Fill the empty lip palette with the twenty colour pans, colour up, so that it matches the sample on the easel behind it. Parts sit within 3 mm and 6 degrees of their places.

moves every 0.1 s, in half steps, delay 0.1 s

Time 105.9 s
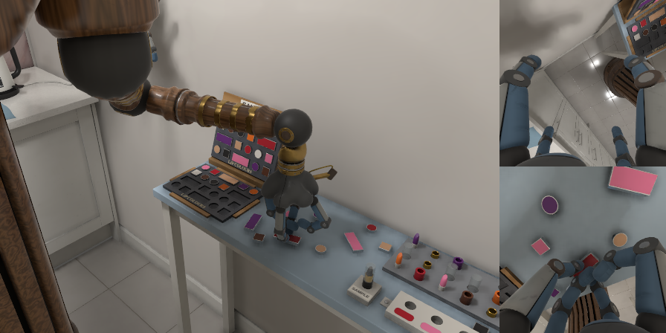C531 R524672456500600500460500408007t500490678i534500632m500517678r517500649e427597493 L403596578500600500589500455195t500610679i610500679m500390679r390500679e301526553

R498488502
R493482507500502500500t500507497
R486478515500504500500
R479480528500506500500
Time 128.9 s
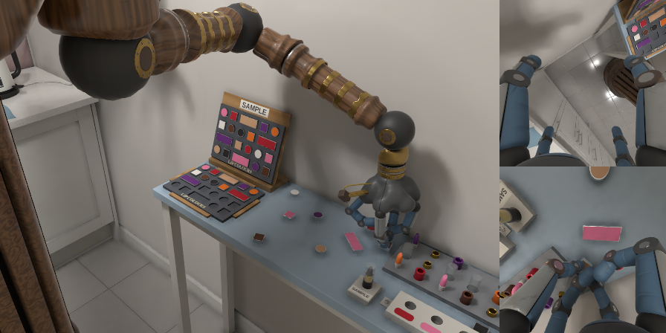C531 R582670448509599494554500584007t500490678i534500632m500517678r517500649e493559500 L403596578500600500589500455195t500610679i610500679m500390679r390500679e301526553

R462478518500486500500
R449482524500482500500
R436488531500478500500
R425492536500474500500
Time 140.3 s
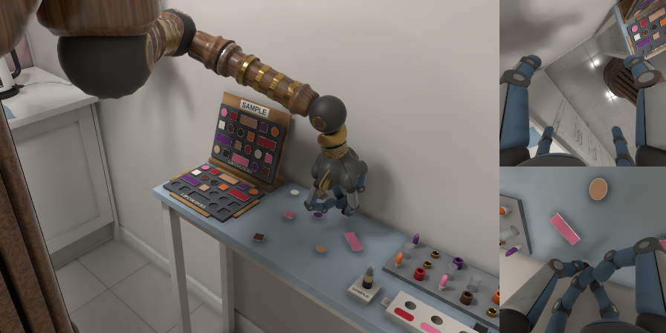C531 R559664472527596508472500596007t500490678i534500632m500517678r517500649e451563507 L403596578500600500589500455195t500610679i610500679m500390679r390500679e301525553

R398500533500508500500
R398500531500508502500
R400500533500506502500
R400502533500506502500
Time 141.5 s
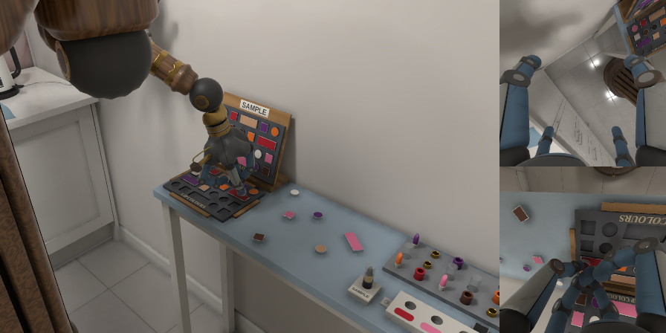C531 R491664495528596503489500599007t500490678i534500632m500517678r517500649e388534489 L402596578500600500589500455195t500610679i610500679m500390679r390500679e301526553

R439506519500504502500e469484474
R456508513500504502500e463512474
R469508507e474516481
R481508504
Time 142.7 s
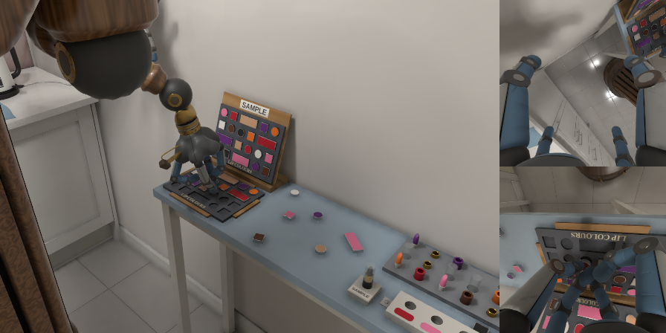C531 R474668501528596502493500600007t500490678i534500632m500517678r517500649e377532480 L402596578500600500589500455195t500610679i610500679m500390679r390500679e301526553

R500510500e492522497
R500510496e493530495
R502510496e494526497
R502508498e500512502
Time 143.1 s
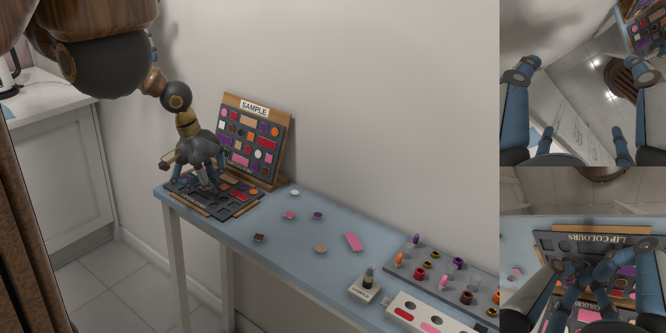C531 R473670501528596500495501600007t500490678i534500632m500517678r517500649e376536479 L403596578500600500589500455195t500610679i610500679m500390679r390500679e301526553

hold
hold
hold
Rt500495500m500503500
hold
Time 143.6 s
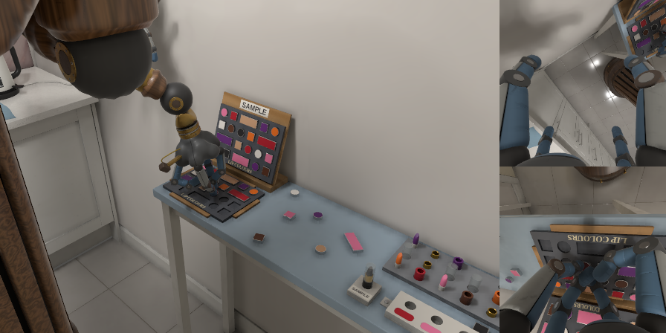C531 R474671501528596500495501600007t500490678i534500632m500517678r517500649e375538479 L403596578500600500589500455195t500610679i610500679m500390679r390500679e301525553

hold
Rt500495501m500504501
Rt500495500m500503501
Rt500495500
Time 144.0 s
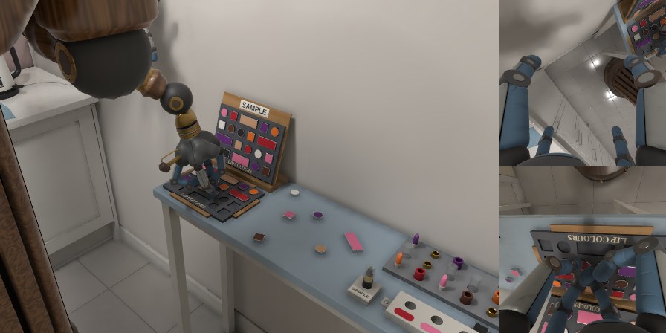C531 R473671501528596500495501600015t500485678i534500632m500520678r517500649e375538479 L402596578500600500589500455195t500610679i610500679m500390679r390500679e301525553

Rt500495500
hold
hold
R502492496500498500500
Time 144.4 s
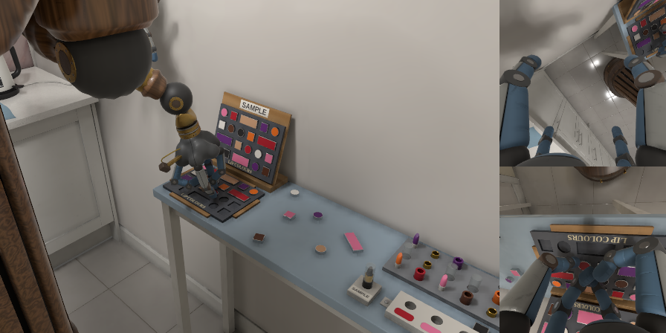C531 R474671501528596500495501600024t500479679i534500632m500522678r517500649e375538479 L403596578500600500589500455195t500610679i610500679m500390679r390500679e301525553

R506484497500496500500
R512478497500490500500
R521478496500484500500
R527480493502480500500
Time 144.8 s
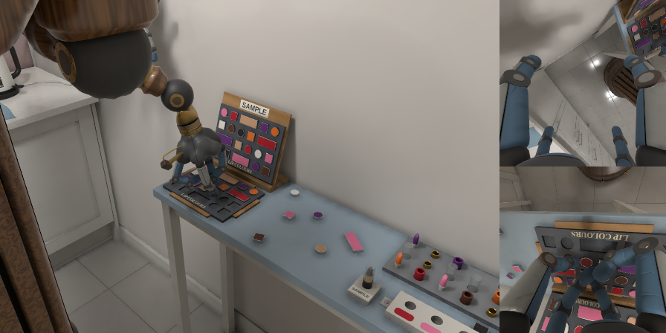C531 R475668501528596501491501600024t500478679i534500632m500522678r517500649e375537479 L402596578500600500589500455195t500610679i610500679m500390679r390500679e301525553

R531482489502474500500
R536484486500468500500
R536486482500466500500
R536490480500464500500
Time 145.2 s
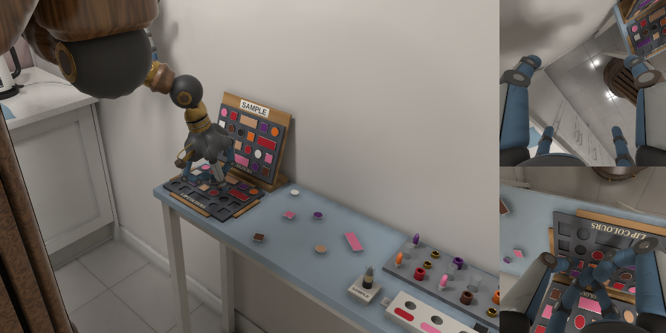C531 R481664500527596507471501596024t500478679i534500632m500522678r517500649e375541479 L403596578500600500589500455195t500610679i610500679m500390679r390500679e301525553

R535492480500464500500
R533494478502464500500
R533496478502464500500
R535496480500464500500
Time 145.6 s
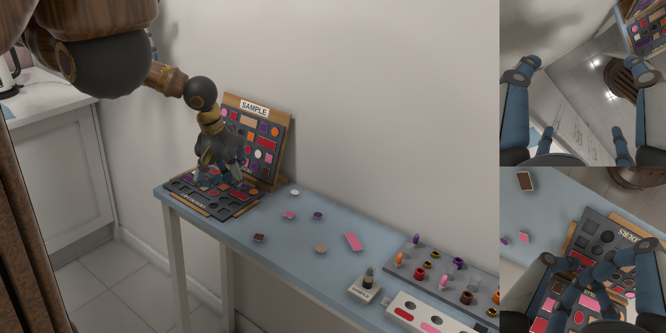C531 R489662496524596514446501584024t500478679i534500632m500522678r517500649e377553481 L403596578500600500589500455195t500610679i610500679m500390679r390500679e301526553

R536498480500464500500
R540498482502464500500
R542500487502464500500
R545500493500464500500
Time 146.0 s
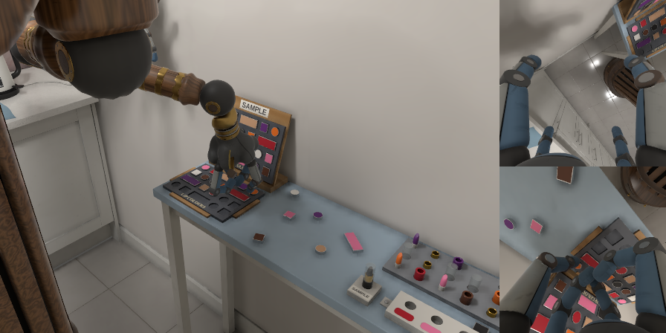C531 R497661493519596521425501566024t500478679i534500632m500522678r517500649e384566484 L402596578500600500589500455195t500610679i610500679m500390679r390500679e301526553

R551500498500464500500
R558500505500464502500
R563500509500466502500
R570500518502466500500
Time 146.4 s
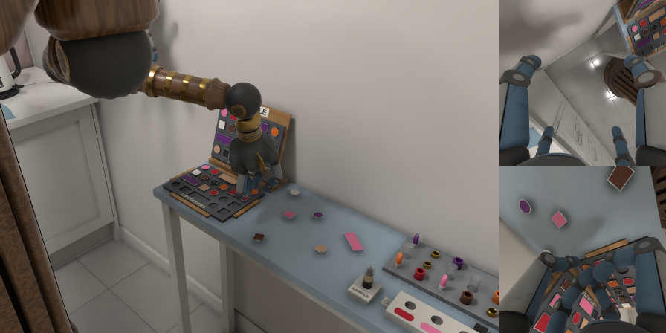C531 R508662493512596524409501542024t500478679i534500632m500522678r517500649e398577490 L402596578500600500589500455195t500610679i610500679m500390679r390500679e301526553

R573498526502464500500e590542522
R571500530502468500500e587536518
R565504530502474500500
R550508524502482500500
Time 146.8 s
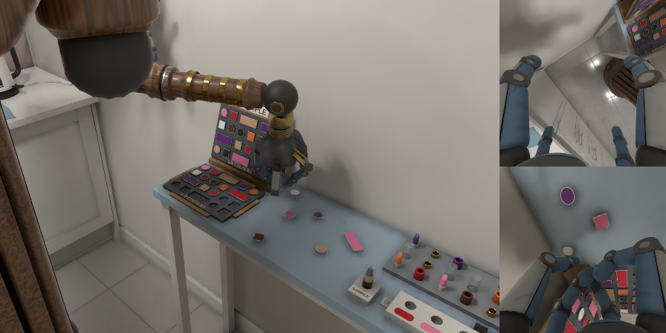C531 R523662499504596527401500517024t500478679i534500632m500522678r517500649e418586495 L403596578500600500589500455195t500610679i610500679m500390679r390500679e301525553

R534510518502488498500
R519508510
R510506503
hold
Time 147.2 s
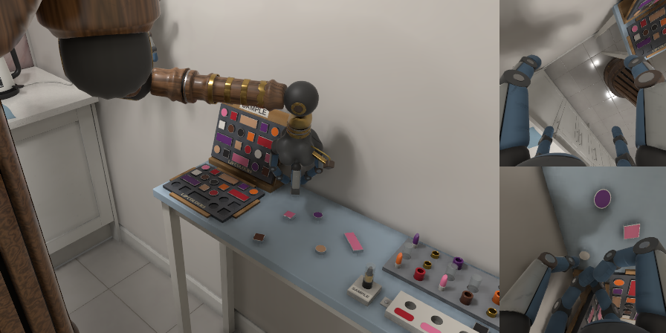C531 R531664504501596527400500506024t500478679i534500632m500522678r517500649e427589497 L403596578500600500589500455195t500610679i610500679m500390679r390500679e301525553

R502502498500500500500
R500500498
hold
R500500498
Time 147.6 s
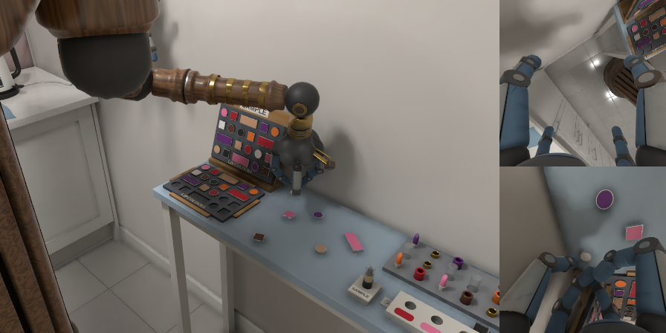C531 R532665504502596527400500506024t500478679i534500632m500522678r517500649e428589497 L403596578500600500589500455195t500610679i610500679m500390679r390500679e301525553

R500510498
R500522496
R502528496
R502528498
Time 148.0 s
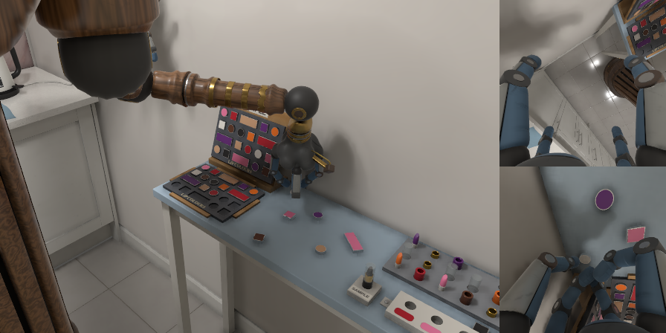C531 R532668504502596527400500506024t500478679i534500632m500522678r517500649e428590496 L402596578500600500589500455195t500610679i610500679m500390679r390500679e301525553

R500522498
R500514496500498500500
hold
hold
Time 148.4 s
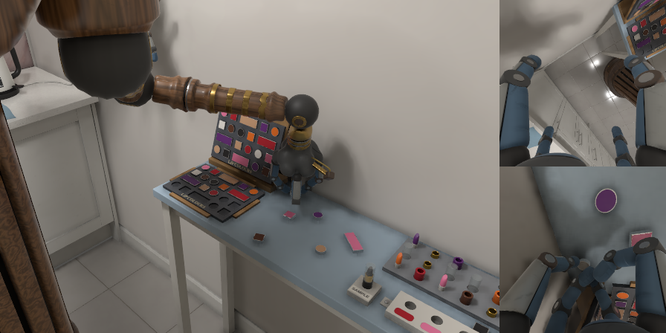C531 R532672504501596527400500505024t500478679i534500632m500522678r517500649e428592496 L403596578500600500589500455195t500610679i610500679m500390679r390500679e301525553

hold
Rt500506499m500495499
R500500498
Rt500506499m500495499
Rt500506499m500494498
Rt500506499m500494497
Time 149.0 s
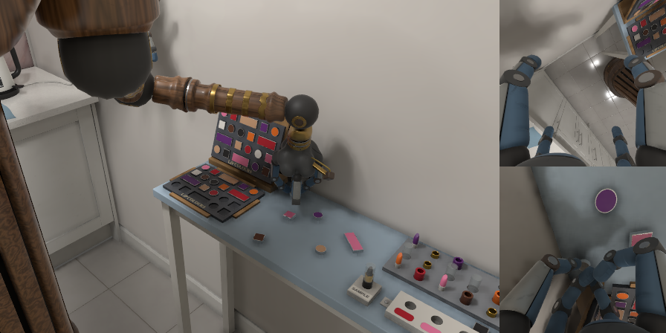C531 R532672504501596527400500505014t500484678i534500632m500518678r517500649e428592496 L403596578500600500589500455195t500610679i610500679m500390679r390500679e301525553

Rt500506499m501494497
Rt500506499
hold
Rt500507498
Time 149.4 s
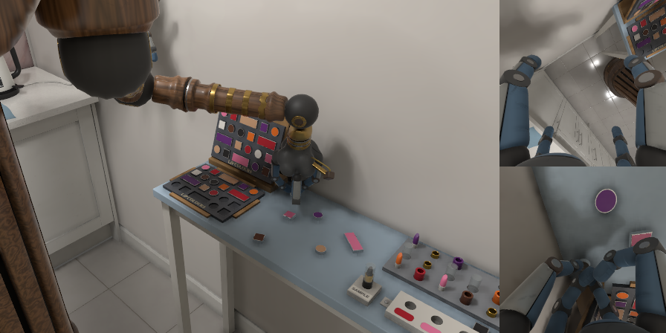C531 R532672504502596527400500506008t500488678i534500632m500516677r517500649e428592496 L402596578500600500589500455195t500610679i610500679m500390679r390500679e301525553

Rt500508497
Rt500507497m500493496
hold
hold
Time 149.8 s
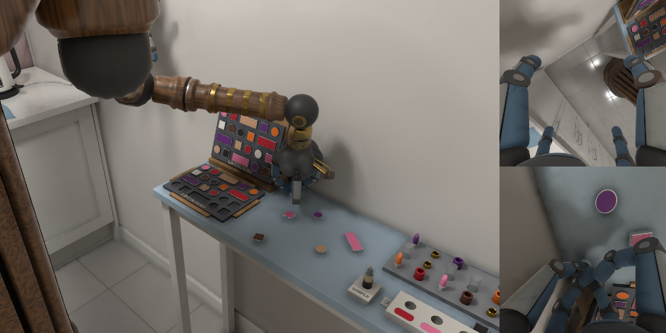C531 R532672504502596527400500506007t500491678i534500632m500518678r517500649e428592496 L403596578500600500589500455195t500610679i610500679m500390679r390500679e301526553

R500498498
R500494498
R498490496
R497486494t500506497
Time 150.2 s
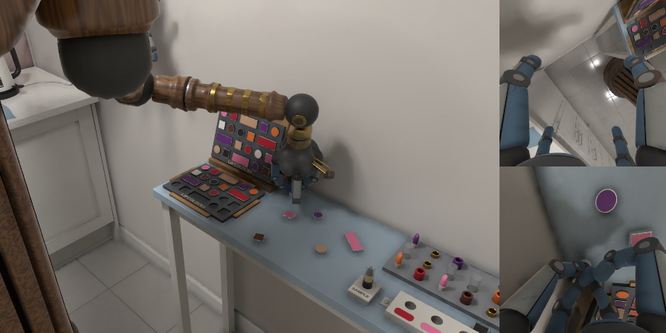C531 R532671504501596527400500506007t500491678i534500632m499518678r517500649e428592496 L403596578500600500589500455195t500610679i610500679m500390679r390500679e301526553

R491482491
R482480484t500507497e484500496
R470480477500502500500
R459480469
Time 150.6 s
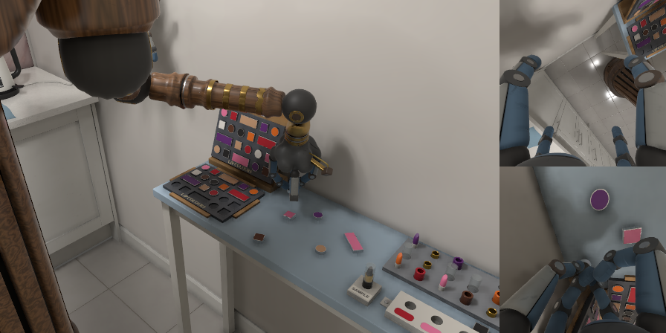C531 R529668502501596527400500506007t500491679i534500632m499518678r517500649e426591496 L403596578500600500589500455195t500610679i610500679m500390679r390500679e301525553

R446486464500502500500t500507496
R434492460500504500500
R422496459500504502500
R414498464500504502500
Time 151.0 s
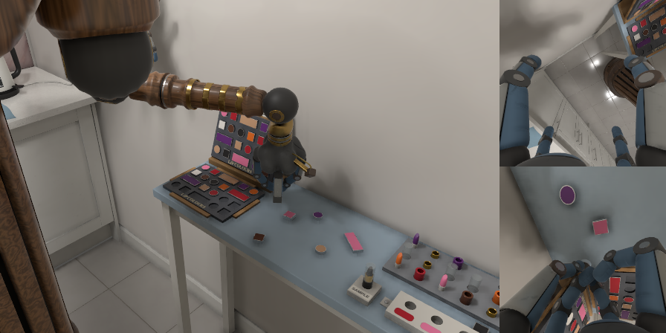C531 R518665495503596527400501508007t500491679i534500632m499518678r517500649e413589492 L402596578500600500589500455195t500610679i610500679m500390679r390500679e301525553

R409500482500506502500e408478463
R411500502500508502500
R420502515500508502500
R433504523500508500500
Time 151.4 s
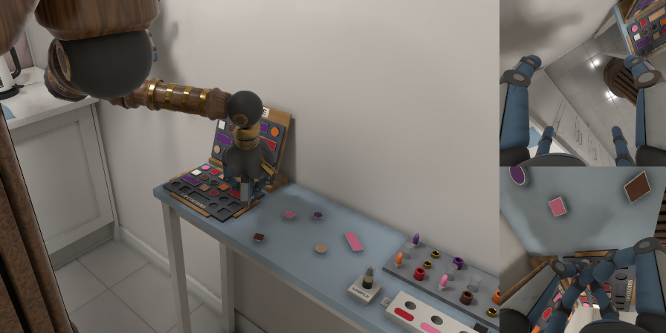C531 R498665491504596528401500513007t500492679i534500632m499518678r517500649e393584484 L402596578500600500589500455195t500610679i610500679m500390679r390500679e301525553

R448506516498506500500
R459506505500504502500
R472508499500504502500
R482508496
